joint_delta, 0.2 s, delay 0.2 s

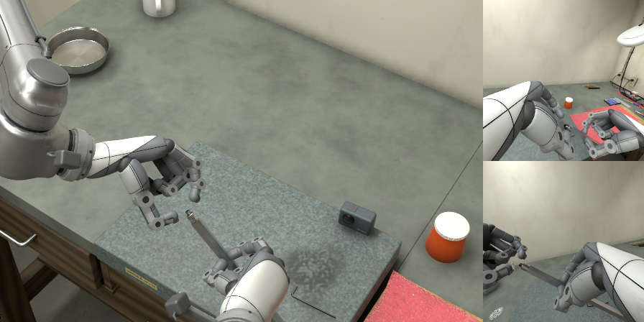R joints 65 54 -21 99 107 -64 39, 662 -119 286, -26 76 -59, 86 46 21, 0, tips 18 41 123, 19 62 124, 7 49 67, -11 46 60. L joints 134 43 -89 93 -102 77 -44, 615 -75 350, 51 -47 -72, -75 -65 -11, 13, tips 16 -30 122, 18 -72 123, 7 -47 80, -11 -43 71. Torso joints 632. Camera 564 -689 1092, 14 67 -73, 98 -18 2

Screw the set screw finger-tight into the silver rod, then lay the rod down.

R500500500501500500500500t497529482i505474483m500500500r500500500 L497478502462536534544501t499501500i500500500m500500500r500500500
